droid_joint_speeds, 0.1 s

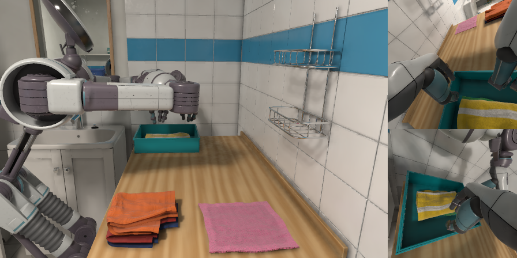R joints 117 2 -89 112 -126 76 -113, 504 335 184, 1 0 -100, 68 73 0, 36, tips 21 30 153, 29 86 155, 6 86 154. L joints 94 72 -61 104 106 -67 -37, 676 357 183, 0 -1 -100, -44 90 0, 36, tips 21 -30 153, 30 -86 154, 5 -86 154. Torso joints 412. Base. Camera 365 -1188 543, 22 94 -26, 97 -22 1

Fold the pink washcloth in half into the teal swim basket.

[0.00, 0.02, 0.00, 0.02, 0.00, 0.00, 0.00, 0.70, 0.000, 0.000, 0.000, 0.000, 0.000, 0.000, 0.000, 0.000, 0.000, 0.01, -0.01, 0.00, 0.02, -0.02, 0.00, 0.03, 0.69, 0.000, 0.000, 0.000, 0.000, 0.000, 0.000, 0.000, 0.000, 0.000, 0.000, 0.000, -0.016, 0.00]
